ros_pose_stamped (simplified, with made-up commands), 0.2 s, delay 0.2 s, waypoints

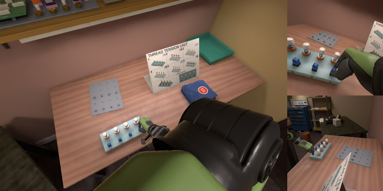R 315 -198 54, 17 23 -96, 92 -37 7, 0, tips 16 38 124, 16 55 125, 7 45 63, -11 43 56. Base. Head -40 57. Camera 101 -44 836, 41 -35 -84, -64 -77 0
pose: {position: {x: 0.3149, y: -0.1975, z: 0.0541}, orientation: {x: -0.818, y: -0.557, z: -0.136, w: 0.048}}
gripper: {position: 0.0000}
thumb: {thumb_x: 0.0156, thumb_y: 0.0382, thumb_z: 0.1238}
index: {index_x: 0.0162, index_y: 0.0547, index_z: 0.1253}
middle: {middle_x: 0.0068, middle_y: 0.0452, middle_z: 0.0626}
ring: {ring_x: -0.0107, ring_y: 0.0428, ring_z: 0.0557}
base: {forward: 0.0000, left: 0.0000, turn_left: 0.000}
head: {pan: -0.698, tilt: 1.001}

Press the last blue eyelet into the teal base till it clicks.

pose: {position: {x: 0.3133, y: -0.1976, z: 0.0361}, orientation: {x: -0.818, y: -0.557, z: -0.132, w: 0.052}}
thumb: {thumb_x: 0.0187, thumb_y: 0.0615, thumb_z: 0.1140}
index: {index_x: 0.0209, index_y: 0.0312, index_z: 0.1144}
middle: {middle_x: 0.0067, middle_y: 0.0452, middle_z: 0.0632}
ring: {ring_x: -0.0107, ring_y: 0.0424, ring_z: 0.0558}
base: {forward: 0.0000, left: 0.0000, turn_left: 0.001}
head: {pan: -0.698, tilt: 1.002}
